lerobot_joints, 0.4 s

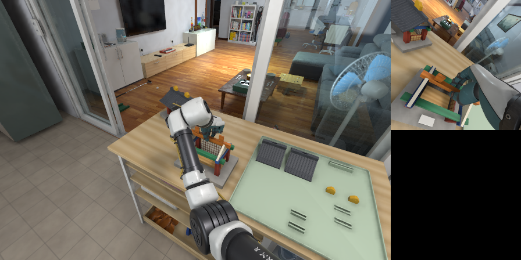R joints 48 -10 72 -40 -91 46, 633 -241 162, 6 -5 -100, 63 -77 8, 7, tips 15 34 125, 25 56 126, 6 57 125, -10 43 56, -22 42 51. Torso joints 354. Base. Camera 94 -26 630, 77 -22 -60, -27 -96 1
{"j1.pos": 48.1, "j2.pos": -9.8, "j3.pos": 72.5, "j4.pos": -39.7, "j5.pos": -90.6, "j6.pos": 45.6, "grip.pos": 7, "thumb_x.pos": 15.0, "thumb_y.pos": 34.4, "thumb_z.pos": 124.6, "index_x.pos": 24.5, "index_y.pos": 55.7, "index_z.pos": 125.9, "middle_x.pos": 5.9, "middle_y.pos": 57.1, "middle_z.pos": 125.2, "ring_x.pos": -10.2, "ring_y.pos": 42.8, "ring_z.pos": 55.6, "little_x.pos": -21.8, "little_y.pos": 41.8, "little_z.pos": 50.7, "t1.pos": 354.0, "forward.pos": 0.0, "left.pos": 0.0, "turn_left.pos": 0.0}

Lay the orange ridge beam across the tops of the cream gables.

{"j1.pos": 48.3, "j2.pos": -9.8, "j3.pos": 72.3, "j4.pos": -39.6, "j5.pos": -90.7, "j6.pos": 45.6, "grip.pos": 11, "thumb_x.pos": 14.9, "thumb_y.pos": 30.9, "thumb_z.pos": 124.8, "index_x.pos": 24.7, "index_y.pos": 58.9, "index_z.pos": 126.0, "middle_x.pos": 6.1, "middle_y.pos": 60.2, "middle_z.pos": 125.2, "ring_x.pos": -10.6, "ring_y.pos": 42.3, "ring_z.pos": 56.1, "little_x.pos": -21.0, "little_y.pos": 41.0, "little_z.pos": 51.2, "t1.pos": 354.0, "forward.pos": 0.0, "left.pos": 0.0, "turn_left.pos": 0.0}
